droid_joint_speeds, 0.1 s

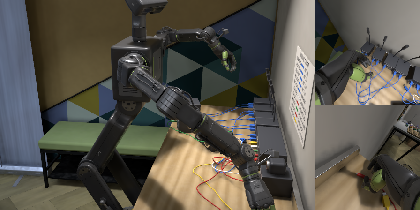R joints 82 49 -123 63 -131 45 -52, 596 -508 29, 31 7 -95, 29 -96 2, 12, tips 17 28 106, 17 66 108, 6 44 74, -10 40 66, -21 39 59. L joints 88 96 -78 126 -107 69 -81, 419 390 292, 29 -47 -83, -60 -77 23, 21, tips 15 -29 125, 24 -65 125, 6 -65 125, -10 -40 66, -21 -39 60. Torso joints 465. Base. Camera 454 -1557 794, -21 91 -35, 98 22 0

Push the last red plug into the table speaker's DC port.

[-0.21, -0.23, 0.04, -0.39, 0.08, -0.15, -0.03, 0.87, 0.000, 0.000, 0.000, 0.000, 0.000, 0.000, 0.000, 0.000, 0.000, 0.000, 0.000, 0.000, 0.000, 0.000, 0.000, 0.00, 0.01, 0.00, 0.01, 0.00, 0.00, 0.00, 0.79, 0.000, 0.000, 0.000, 0.000, 0.000, 0.000, 0.000, 0.000, 0.000, 0.000, 0.000, 0.000, 0.000, 0.000, 0.000, 0.000, 0.000, 0.000, 0.00]
